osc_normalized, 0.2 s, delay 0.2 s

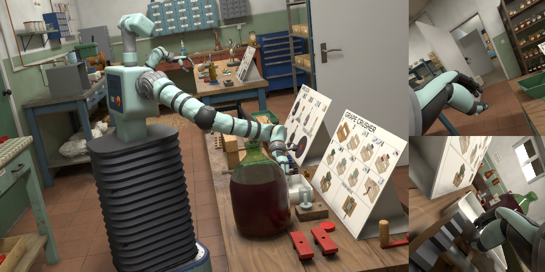R 303 -722 781, -29 -20 -94, -41 -86 31, 19, tips 13 24 104, 20 55 105, 5 55 105. L 489 323 1122, 31 -40 -86, -92 8 -37, 19, tips 13 -23 105, 20 -55 105, 5 -55 105. Base. Camera -560 -1910 1409, 42 87 -27, 87 -47 -15

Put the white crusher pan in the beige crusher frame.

[0.000, 0.000, 0.000, 0.000, 0.000, 0.000, 0.77, 0.000, -0.010, 0.000, 0.000, -0.014, 0.000, 0.000, -0.014, 0.000, 0.000, 0.000, 0.000, 0.000, 0.000, 0.000, 0.52, 0.000, 0.000, 0.000, 0.000, 0.000, 0.000, 0.000, 0.000, 0.000, 0.000, 0.000, 0.000]
